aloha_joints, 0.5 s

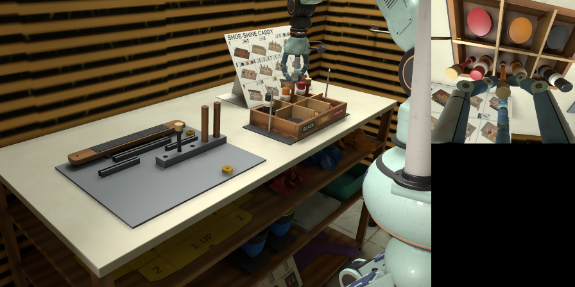R joints 25 34 86 4 53 -97, 495 -233 143, -1 0 -100, 33 94 0, 19, tips 0 -18 146, 15 9 146, -15 9 146. Torso joints 271. Base. Camera -284 945 527, 64 -64 -43, -70 -71 2
[0.430, 0.588, 1.504, 0.069, 0.929, -1.698, 0.13, 0.000, -0.018, 0.146, 0.015, 0.009, 0.146, -0.015, 0.009, 0.146, 0.271, 0.000, 0.000, 0.000]

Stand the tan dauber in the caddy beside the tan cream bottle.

[0.429, 0.601, 1.508, 0.070, 0.913, -1.698, 0.03, 0.000, -0.010, 0.142, 0.007, 0.003, 0.142, -0.005, 0.003, 0.141, 0.271, 0.000, 0.000, 0.000]
